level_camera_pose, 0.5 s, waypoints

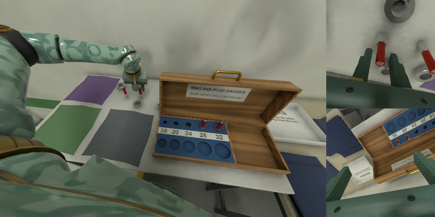R 268 -22 48, 4 99 12, -92 -1 39, 110. L -131 408 464, 0 97 25, -100 -1 4, 30. Base. Head 23 52. Camera 478, 0 78 62, 100 0 0
R567495262504599512408499539110 L467602366500597525400499504030 B500500500 E500500

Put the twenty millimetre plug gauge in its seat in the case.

L467605366500597526400499505030 E500501
